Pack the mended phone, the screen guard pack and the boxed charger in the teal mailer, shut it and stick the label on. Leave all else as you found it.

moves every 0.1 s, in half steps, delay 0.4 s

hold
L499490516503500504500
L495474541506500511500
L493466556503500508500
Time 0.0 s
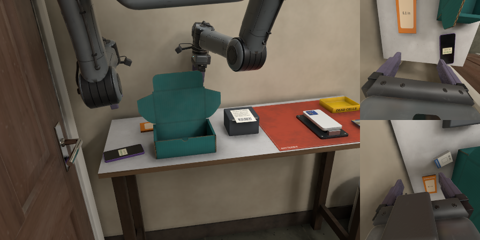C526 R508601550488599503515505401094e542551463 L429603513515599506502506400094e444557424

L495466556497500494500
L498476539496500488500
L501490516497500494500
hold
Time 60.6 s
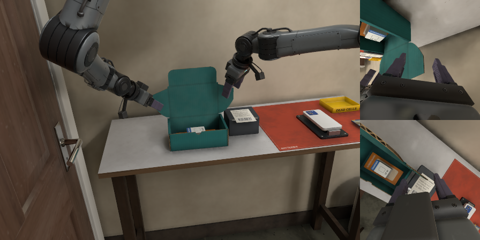C526 R539602518480589540564482574070e624539446 L465607513542562566426482565070e441527402

R494504475500510502500 L510504474500490498500
R487506472500510502486 L516506473501492496487
R485508470499510504500 L522508472501492496500
R483510468499510504489 L528512471499490496488
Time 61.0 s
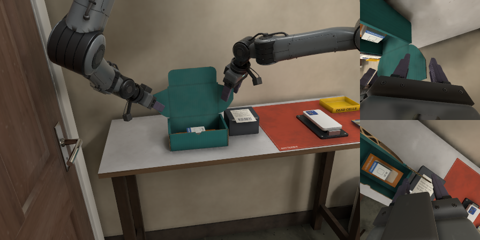C526 R538604516480589541567482572045e623539445 L467609512540562568423482561044e444528399

R485512470500508502500 L526512473500490498500
R488508476500508502500 L521510478500492498500
R492504485 L514506488
R495502495
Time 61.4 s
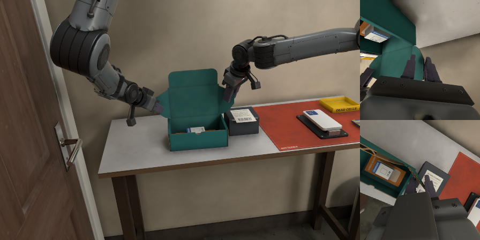C526 R537605510482589542574484566018e622539445 L470610506536561571418484555019e450527392

hold
R498500500500500500485 L502500500500500500486
hold
hold
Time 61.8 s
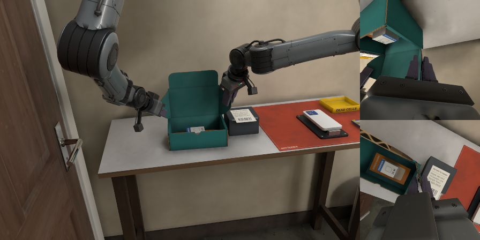C526 R535607506483589543577485562015e621539444 L473612502533561572415485551014e453527389

hold
hold
hold
hold
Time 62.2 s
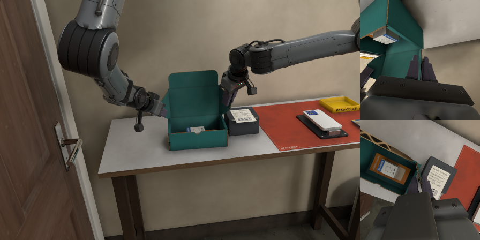C526 R535607506483589543577485562007e621539444 L473612502533561573415485551003e453527389

hold
R491502495501512504500 L508502501504490501500
R487504492503526508500 L512504498506478499500
R486504488503532508500 L515504492506472497500
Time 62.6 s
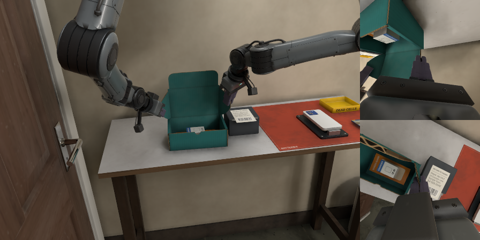C526 R535607506483589543577485562006e621539444 L473612502534560572415487550002e453527389

R486502490503532508500 L513504492503472495500
R487502492504532510500 L513504496503472495500
R487504492504532510500 L513504496505472493500
R487504492504532510500 L513504496505470493500
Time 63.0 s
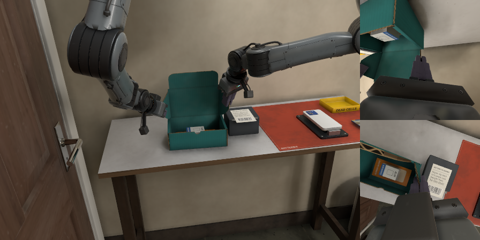C526 R533608505486587548587488548006e617540443 L474613501525557578408489537002e461528385

R487504494504532512500e464502490 L512504496505470491500
R489504494508530511500 L512504496509470490500
R489506492512528510500 L512506496513472492500
R490512489516526510500 L511510494517474491500
